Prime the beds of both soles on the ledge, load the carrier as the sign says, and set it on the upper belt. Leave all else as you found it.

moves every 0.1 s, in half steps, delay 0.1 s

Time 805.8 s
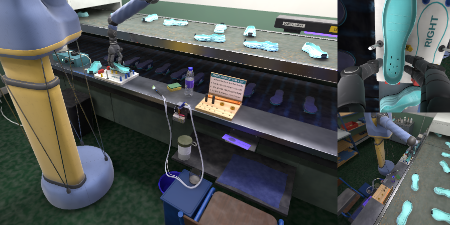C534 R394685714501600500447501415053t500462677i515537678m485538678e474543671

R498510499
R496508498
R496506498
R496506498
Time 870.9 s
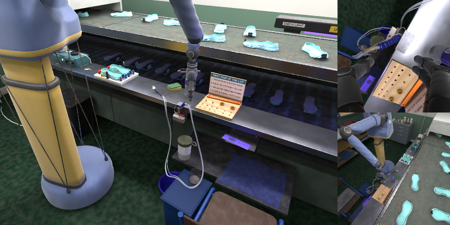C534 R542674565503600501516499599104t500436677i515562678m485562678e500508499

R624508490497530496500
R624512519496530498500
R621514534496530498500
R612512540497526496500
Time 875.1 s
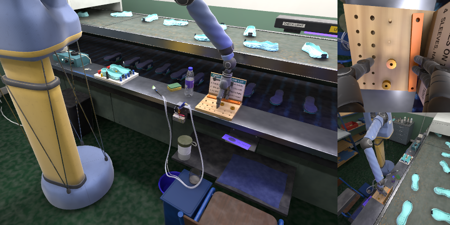C534 R593691573497600503554499584103t500436677i515562678m485562678e517527544

R491498491
R488498484m500499500
R485498481
R486498479
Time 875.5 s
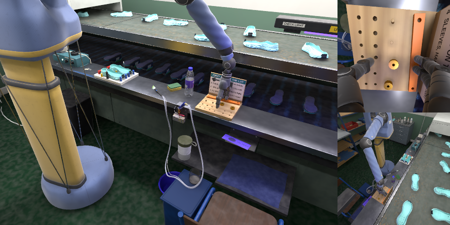C534 R591691572497600503554499584104t500436677i515562678m485564678e517526543

R487498482m500498500
R489498487
Rm500497500
R496498495
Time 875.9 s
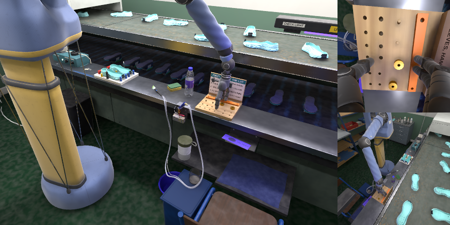C534 R590692569497600503554499584104t500437677i515562678m485564678e516525540

hold
Rm500496500
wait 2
R495496497
R492498493
R489498487m500497501
R486498479m500497501
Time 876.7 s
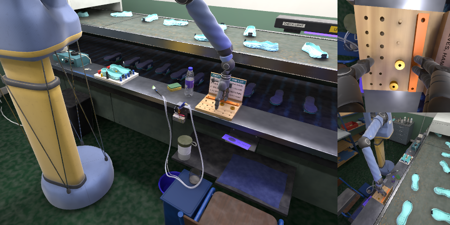C534 R589692568497600503554499584103t500437677i515562678m485563677e516525539

R484498475
R482498474
R482498474
R483498473
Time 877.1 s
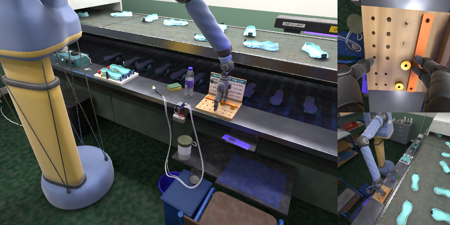C534 R587692564497600503554499584103t500436677i515562678m485562678e515523536

R486498476
R486498483
R490498490
hold
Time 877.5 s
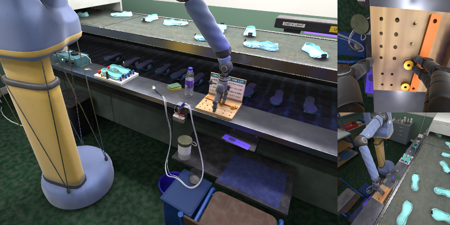C534 R584692560497600503554500584103t500436677i515562678m485562678e514522532

hold
Rm500499501
hold
hold
R501490503498500499500m500499500
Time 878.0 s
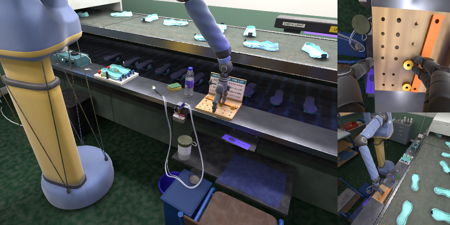C534 R584692559497600502554500584103t500436677i515562678m485562679e514522532

R502484508496500498500
R505484512496502495500m500500499
R505488512m500501500
R501492507m500502500
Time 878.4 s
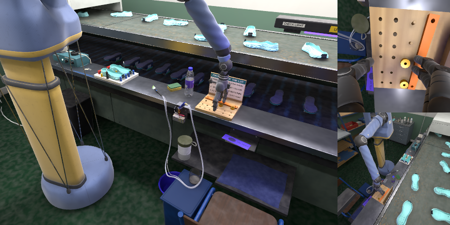C534 R585690561499600500554501584103t500436677i515562678m485561678e514521532

R499494502498500499500
hold
hold
hold
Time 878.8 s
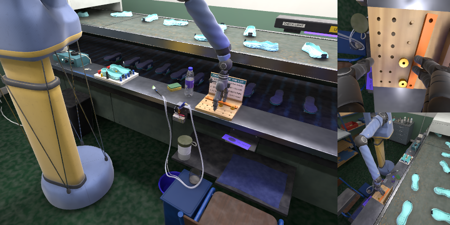C534 R585689562499600499554501584104t500436677i515562678m485562679e515521533

R501496507
R508498515501500498500
R515498526
R520500531
R515508531
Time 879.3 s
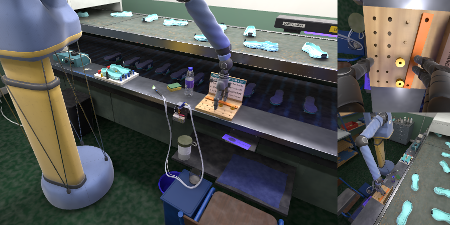C534 R588690565500600500554501584104t500436677i515562678m485562679e515522535

R510514519
R501516510
R498510499
R492502493
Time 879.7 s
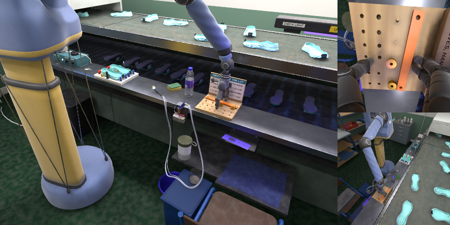C534 R591693570499600499554501584104t500436677i515562678m485562679e516526541

R490496485
R485496481501500498500
R485496478
R487496482
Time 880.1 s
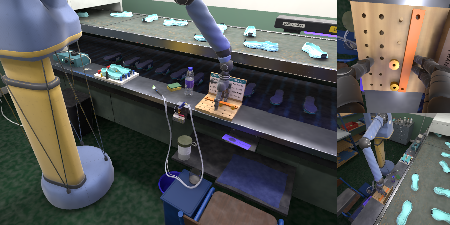C534 R589694568500600500554500584104t500436677i515563678m485562679e516525540

R491496488
R494496494
R496494498
R500488504i500499500
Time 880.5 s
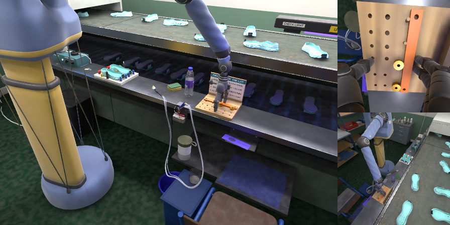C534 R587694565500600500554500584104t500436677i515563678m485563679e516524537

R504482509
R505482512
R504484509
R502490505
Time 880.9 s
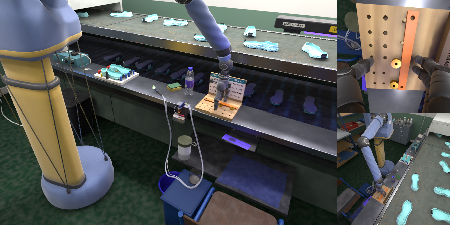C534 R588691566500600500554500584104t500437677i515563678m485563679e516524537

hold
hold
hold
hold
R497496505t500507500i500492500m500493500
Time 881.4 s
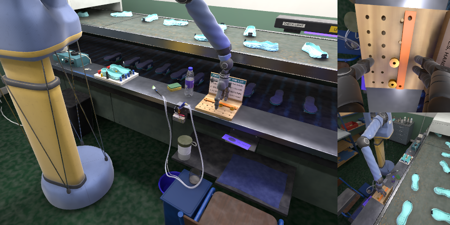C534 R589691567500600500554500584104t500437677i515563678m485563679e516524537

R495496513t500511500i500488500m500489500
R494496519i500488500m500489500
R494498519t500506499i500488497m500489499
R494498519t500504499i500488491m500488493
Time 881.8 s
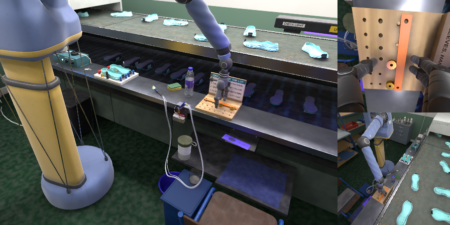C534 R589691570500600500554500584083t500446677i515551678m485553678e516524538

R494498519498502499500t500504500i500488487m500488489
R494496519t500509492i500488485m500487483
R495496522t500512487i500490490m500489488
R495496518t500512484i500497495m500496493
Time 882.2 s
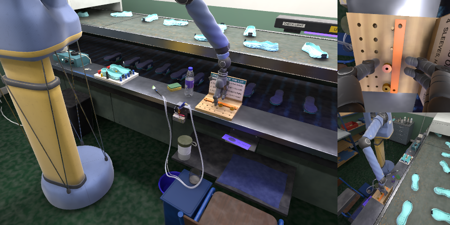C534 R588691575500600499555501584057t500455672i515534663m485535664e516525540

R495498513t500511489i500497499m500497498e506510531
R496498507m500497500
Rt500501505m500498500
Rt500492507m500498500
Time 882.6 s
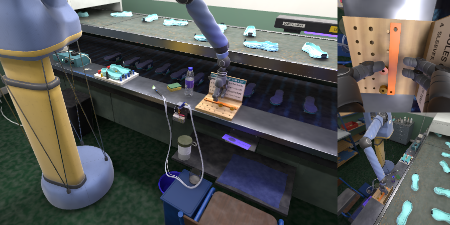C534 R588692577500600499555501584040t500468659i515530660m485530660e517525542

Rt500500499
Rt500503495
Rt500505495
Rt500503498
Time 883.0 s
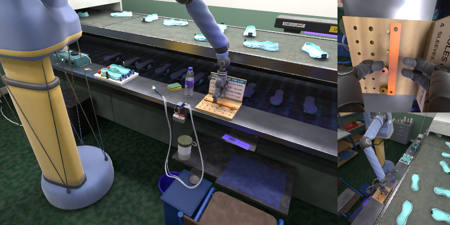C534 R588692577500600499555501584040t500467660i515530660m485529660e517525542

hold
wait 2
R496502498
R496510498
R496516498
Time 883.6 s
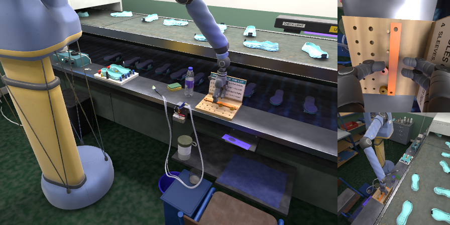C534 R587692577500600499555501584038t500469659i515530660m485529660e517525543

R496518498
R497518496500502500500
R502516496
R509508491500500500500
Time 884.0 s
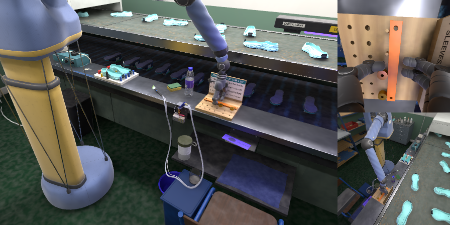C534 R588697577500600499555501583038t500469659i515530660m485529660e517528546

R513500489
R512496491
R507498492
hold
